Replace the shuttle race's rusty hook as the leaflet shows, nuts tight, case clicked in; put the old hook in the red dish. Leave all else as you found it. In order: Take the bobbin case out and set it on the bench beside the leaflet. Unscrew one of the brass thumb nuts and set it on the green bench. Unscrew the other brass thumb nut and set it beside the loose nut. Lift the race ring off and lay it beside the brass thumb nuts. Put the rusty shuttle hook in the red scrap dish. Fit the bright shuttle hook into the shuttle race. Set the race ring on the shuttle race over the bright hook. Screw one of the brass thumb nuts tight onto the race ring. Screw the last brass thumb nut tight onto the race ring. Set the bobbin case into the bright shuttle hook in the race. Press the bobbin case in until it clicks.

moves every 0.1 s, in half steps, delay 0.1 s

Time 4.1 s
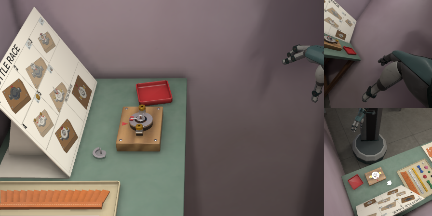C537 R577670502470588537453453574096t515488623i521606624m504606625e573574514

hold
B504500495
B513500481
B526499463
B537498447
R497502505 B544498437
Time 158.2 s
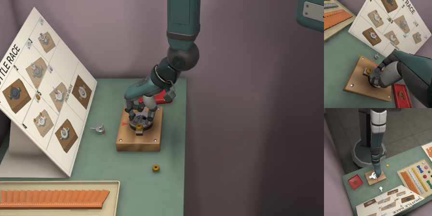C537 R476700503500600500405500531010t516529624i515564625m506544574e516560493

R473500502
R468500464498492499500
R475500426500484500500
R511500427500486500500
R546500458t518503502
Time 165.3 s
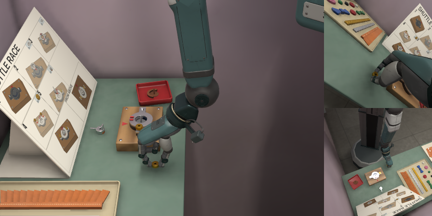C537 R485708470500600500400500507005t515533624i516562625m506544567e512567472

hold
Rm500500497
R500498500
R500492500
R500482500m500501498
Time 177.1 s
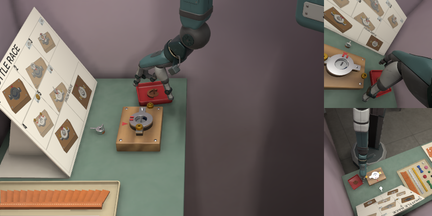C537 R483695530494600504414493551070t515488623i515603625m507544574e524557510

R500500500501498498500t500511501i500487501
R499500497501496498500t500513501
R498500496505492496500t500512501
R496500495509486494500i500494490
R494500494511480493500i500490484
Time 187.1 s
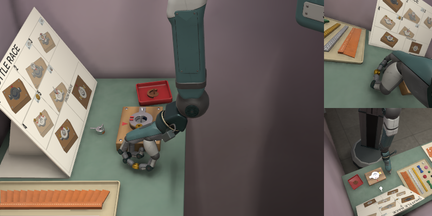C537 R474713469483594470413500549006t517531606i518561608m507544568e514576473

hold
R502504501
R502510501
R500512500
R500512500
R500510500
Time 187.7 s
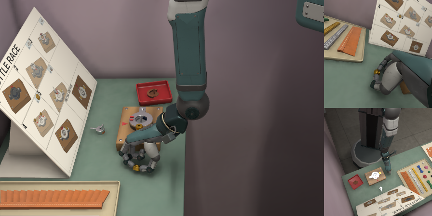C537 R474714469483594470413500549006t517531606i518561608m507544568e515579473

hold
R502502501
R502502504t500499500m500500501
R504502505500502500500
R504502505
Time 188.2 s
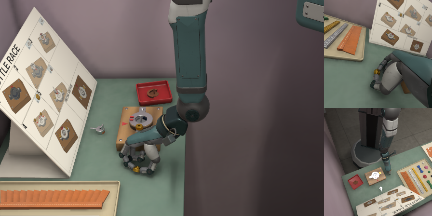C537 R474715469483594470413500549007t518531606i518561607m507544568e515579473

R504502505t500501500
R503502507
R503502507500502500500
R501502505
R502502504
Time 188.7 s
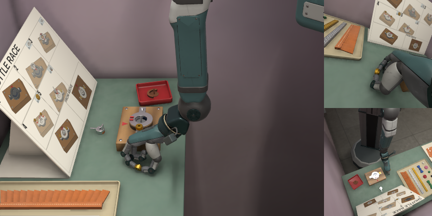C537 R475716471483594470414500550007t518531607i518561607m507544569e515580474

R502500504
Ri500499500
Rt500499500i500501500
Rt500496501i500503500
Rt499494501i499505500
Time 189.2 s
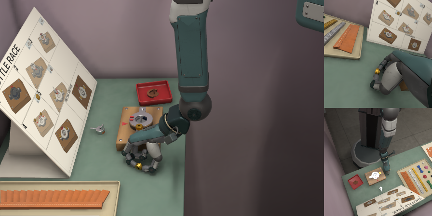C537 R475716471483594471414500551008t518531606i518562608m507544569e516580475

Rt499492502i499507500m500500503
Rt498493501i499505500m500500504
R502502501t499495499m500500504
R502502501t499497499m500500503
R502494501t499498499
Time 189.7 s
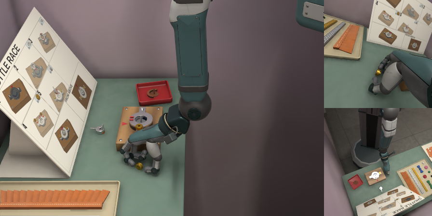C537 R475716471483594471414500551019t517523606i517569608m507544573e515580475

R500484500t499499500
R500474500t500502500
R500468500501498498500t500503500
R499474502505494499500
R498482503508490498500
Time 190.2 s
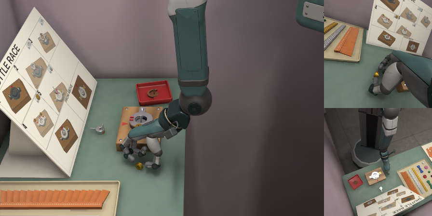C537 R475710472483594471413500550018t517524606i517569608m507544574e514573475

R500486504512486496500
R500484504515482495500
R501484505518480494500
R500484507518478494500
R500484507519478493500
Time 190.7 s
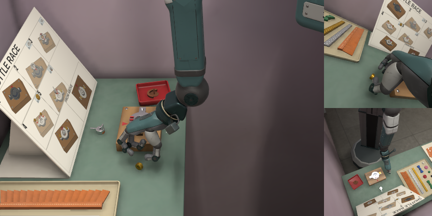C537 R475706473490598482407498536017t517524606i517569608m507544574e513568475

R500484507518478494500
R499484506516480493500
R500486504515480495500
R500488504512482496500
R501492503509486496500
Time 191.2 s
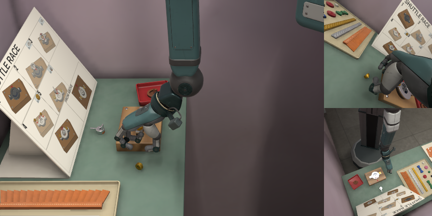C537 R476703475498600496402499517017t517524606i517569608m507544574e512562476

R501494503507492497500
R501496503504494498500
R500498500
R500498500
hold
